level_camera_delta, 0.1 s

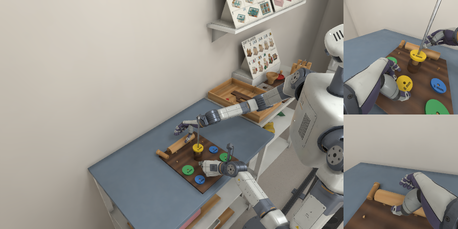R 5 926 976, -52 76 -39, -67 -7 74, 68, tips 15 6 125, 21 88 126, 4 88 125, -12 89 122, -28 91 109. L 143 963 798, 3 75 67, 100 0 -4, 45, tips 15 -6 125, 15 -88 125, 6 -44 74, -9 -40 66, -21 -39 60. Base. Camera 1009, -3 61 79, 100 5 0

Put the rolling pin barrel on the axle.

R496525496500500500501t500500500i500500500m500501500r500501500 L501516505500501500501i500500500m500500500r500500500l500500499 B500500500
